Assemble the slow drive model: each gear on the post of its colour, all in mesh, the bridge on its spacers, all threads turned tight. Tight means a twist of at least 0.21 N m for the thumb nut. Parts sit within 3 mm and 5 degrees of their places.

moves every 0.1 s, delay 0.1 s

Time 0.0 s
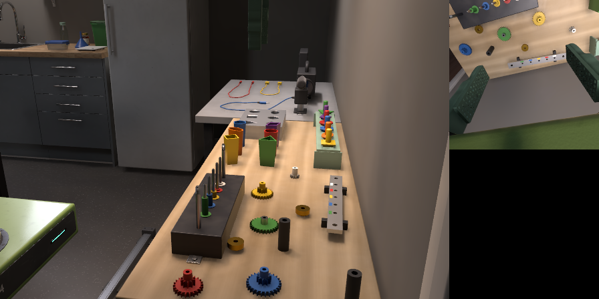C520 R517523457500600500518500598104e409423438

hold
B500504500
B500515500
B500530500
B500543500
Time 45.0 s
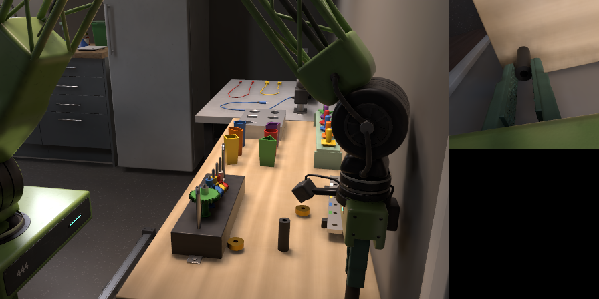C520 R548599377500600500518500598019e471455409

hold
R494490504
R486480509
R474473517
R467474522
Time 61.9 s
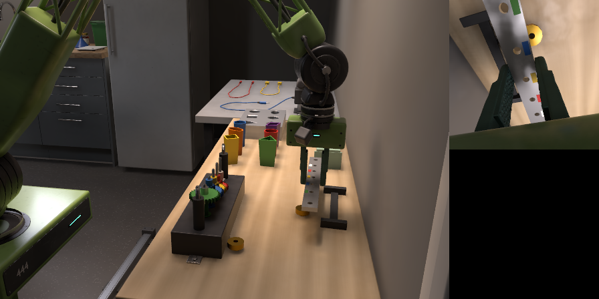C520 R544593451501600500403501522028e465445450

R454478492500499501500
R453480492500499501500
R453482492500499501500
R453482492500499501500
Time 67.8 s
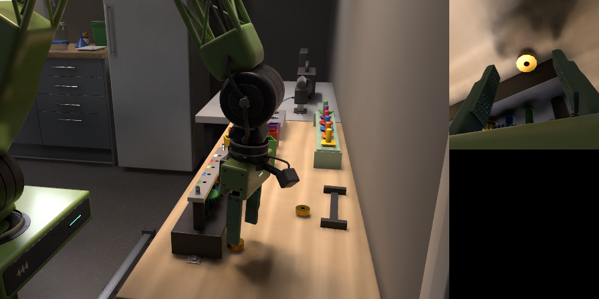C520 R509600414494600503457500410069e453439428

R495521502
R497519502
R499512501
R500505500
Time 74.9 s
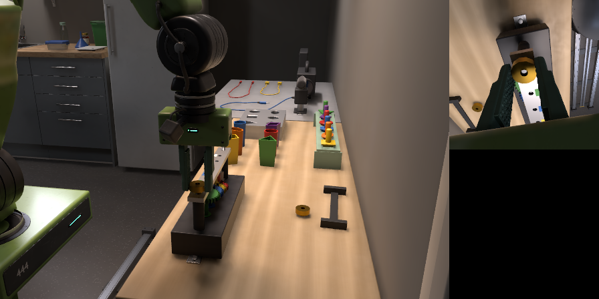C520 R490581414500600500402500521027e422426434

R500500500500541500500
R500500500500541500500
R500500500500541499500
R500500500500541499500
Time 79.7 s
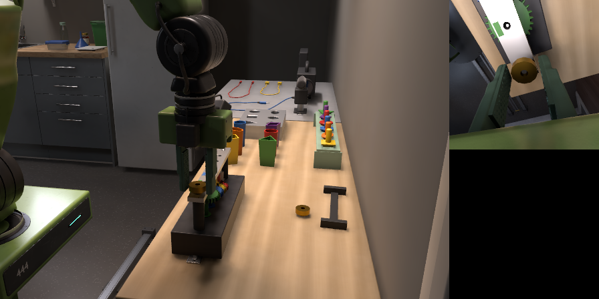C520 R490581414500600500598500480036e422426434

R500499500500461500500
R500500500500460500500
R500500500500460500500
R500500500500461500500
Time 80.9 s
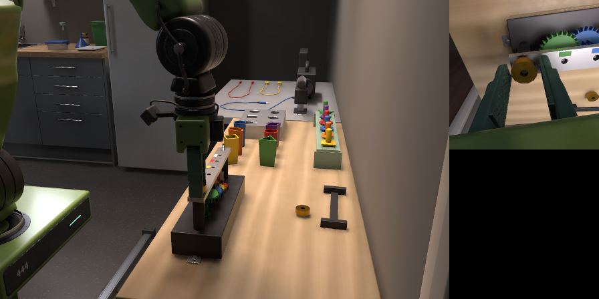C520 R490581414500600500497500600036e422426434

R500500500500461500500
R500500500500461500500
R500500500500460500500
R500500500500460500500
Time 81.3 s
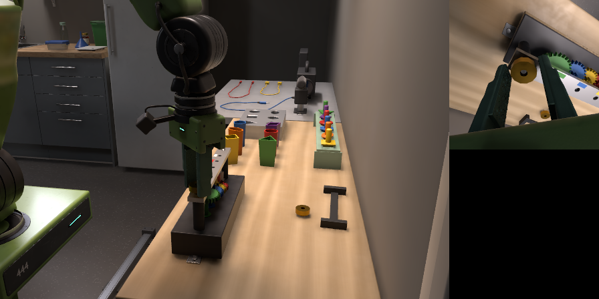C520 R490581414500600500440500580036e422426434

R500500500500461500500
R500500500500461500500
R500500500500461500500
R500500500500460500500
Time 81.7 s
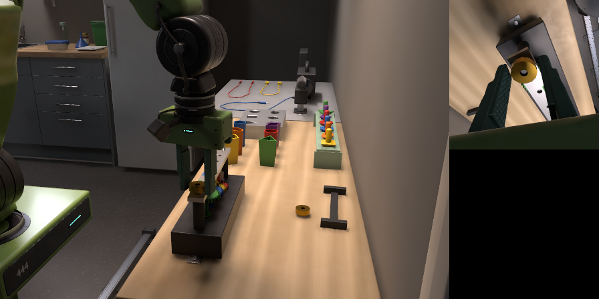C520 R490581414500600500405500532036e422426434

R500500500500460500500
R500500500500461500500
R500500500500461500500
R500500500500462500464
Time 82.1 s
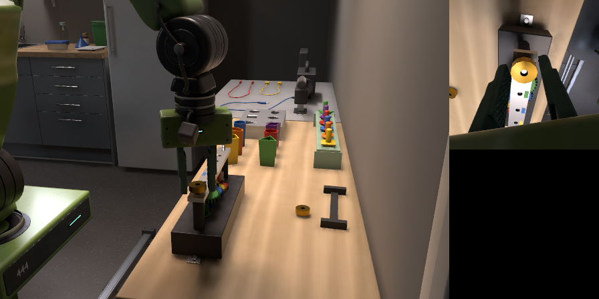C520 R490581414500600500404500473036e422426434

R500500500500474500500
R500500500500490500500
hold
hold
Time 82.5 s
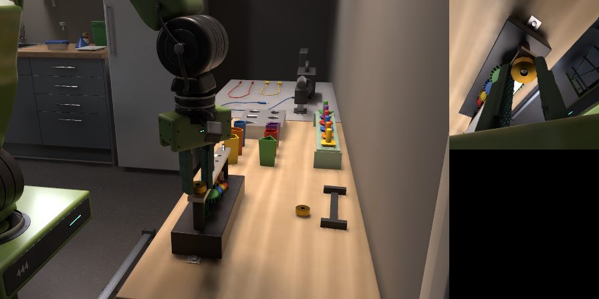C520 R490581414500600500421500439028e422426434

hold
hold
R500500500500513500500
R500500500500530500500
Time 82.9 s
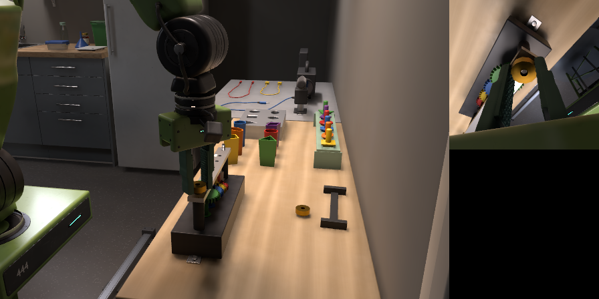C520 R490581414500600500421500439027e423426434

R500500500500538500500
R500500500500539500500
R500500500500539500500
R500500500500540500500
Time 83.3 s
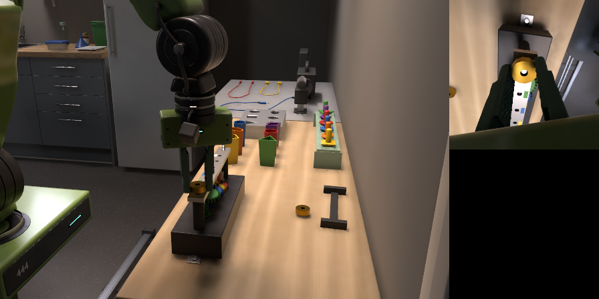C520 R490581414500600500401500486027e422426434

R500500500500540500500
R500500500500540500500
R500500500500540500500
R500500500500539500500
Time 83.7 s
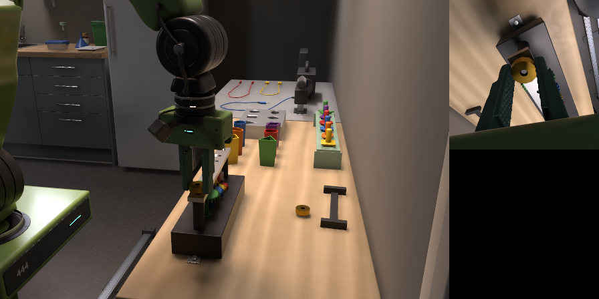C520 R490581414500600500411500545027e422426434

R500500500500539500500
R500500500500540500500
R500500500500540500500
R500500500500539500500
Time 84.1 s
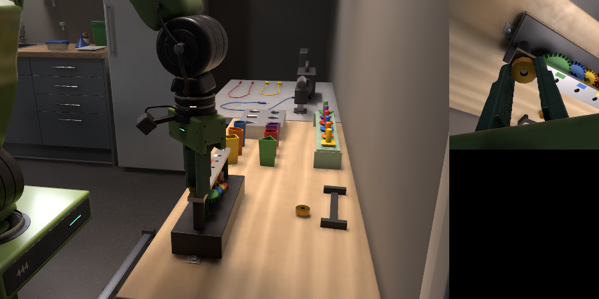C520 R490581414500600500452500588027e422426434

R500500500500539500500
R500500500500540500500
R500500500500540500500
R500500500500539500500
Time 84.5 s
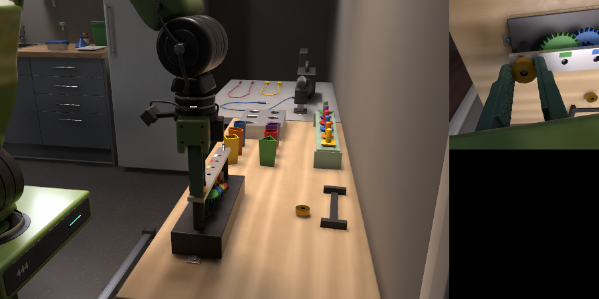C520 R490581414500600500510500599027e423426434

R500500500500539500500
R500500500500540500500
R500500500500540500500
R500500500500540500500
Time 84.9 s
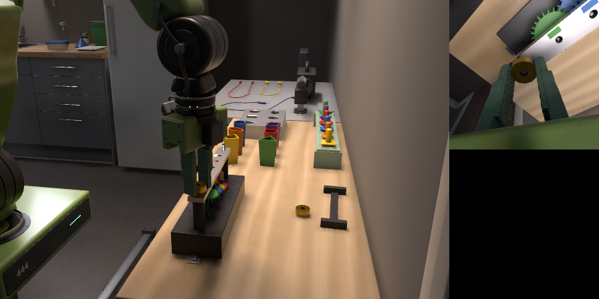C520 R490581414500600500565500576027e423426434

R500500501500540500500
R500500501500539499500
R500500500500539499500
R500500500501540500500
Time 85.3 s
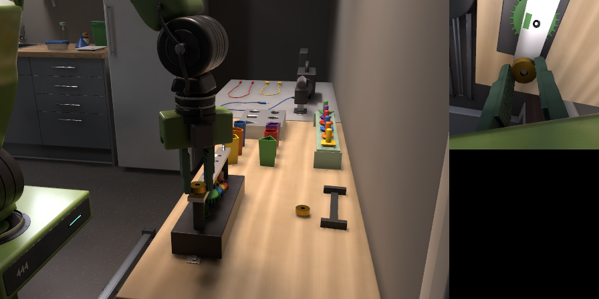C520 R490581414500600500597500526027e423426434

R500500501501540500500
R500500501500539499500
R500500501500539500500
R500500500500540500500
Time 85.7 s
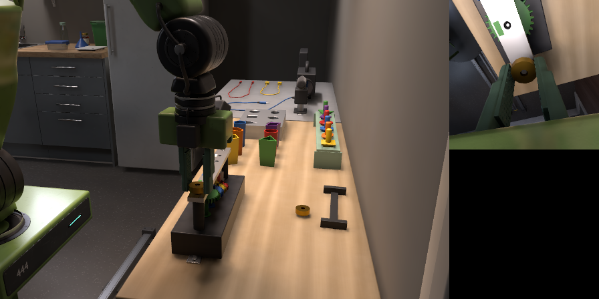C520 R490581414500600500594500467027e423426434

R500500500500540499500
R500500500500540500500
R500500501500539500500
R500500501500539500500
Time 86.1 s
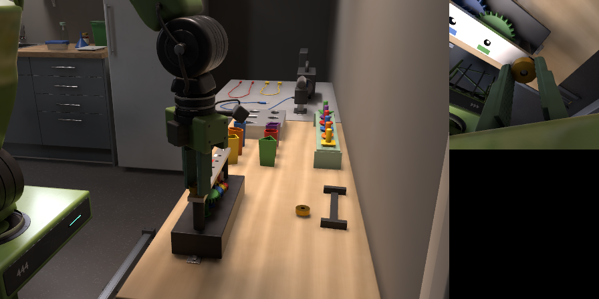C520 R490581414500600500558500419027e423426434

R500500500500540500500
R500500500500540500500
R500500500500532500500
R500500500500516500500
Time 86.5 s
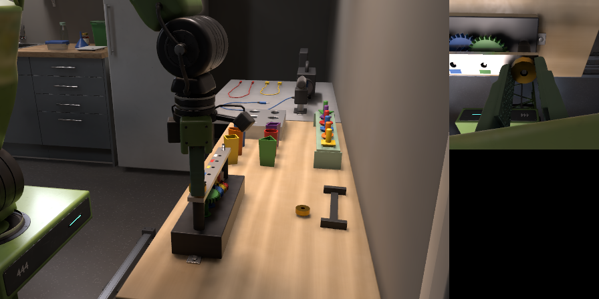C520 R490581414500600500502500400027e423426434

hold
hold
R500500500500500500510
R500500500500500500509
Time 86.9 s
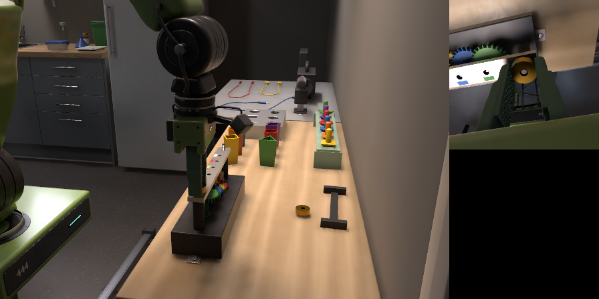C520 R490581414500600500488500401027e423426434

hold
hold
R500500500500498500500
R500500500500485500500
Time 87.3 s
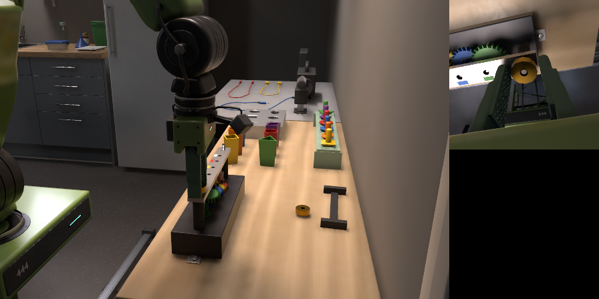C520 R490581414500600500488500401036e423426434

R500500500500469500500
R500500500500462500500
R500500500500461500500
R500500500500461500500
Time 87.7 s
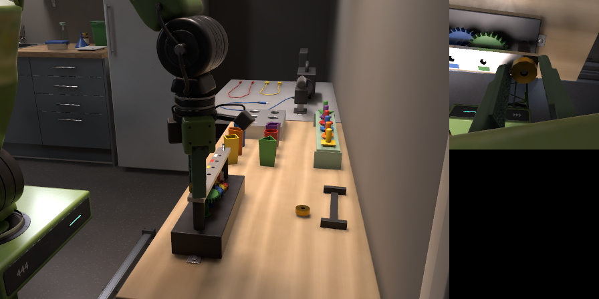C520 R490581414500600500526500403036e423426434

R500500500500460500500
R500500500500460500500
R500500500500461500500
R500500500500461500500
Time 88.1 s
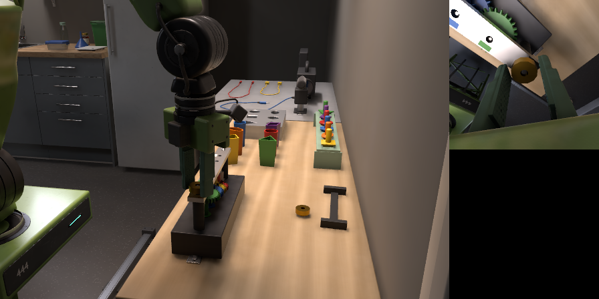C520 R490581414500600500576500435036e423426434

R500500500500460500500
R500500500500460500500
R500500500500461500500
R500500500500461500500
